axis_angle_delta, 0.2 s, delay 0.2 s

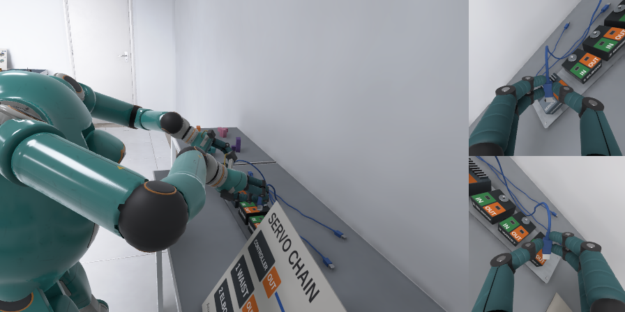R 535 -145 181, 81 19 -55, 53 -65 55, 8, tips 0 -13 144, 12 12 145, -12 13 145. L 533 137 175, 81 -18 -56, -53 -65 -55, 8, tips 0 16 145, 12 -9 146, -12 -10 146. Base. Camera 225 -878 582, 29 90 -34, 96 -29 5

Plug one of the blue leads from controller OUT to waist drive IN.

right position: 0.6 0.1 -1.5; rotation: 0.67 -0.53 -0.52 26.5; gripper: 0.0; thumb: 0.0 1.5 -0.7; index: 0.0 -1.1 -0.4; middle: 0.0 -1.3 -0.5
left position: 0.4 -0.7 -1.3; rotation: -0.66 -0.54 0.52 26.7; gripper: 0.0; thumb: 0.0 -1.8 -0.8; index: 0.0 1.2 -0.5; middle: 0.0 1.4 -0.6
base: 0.0 0.0 0.0
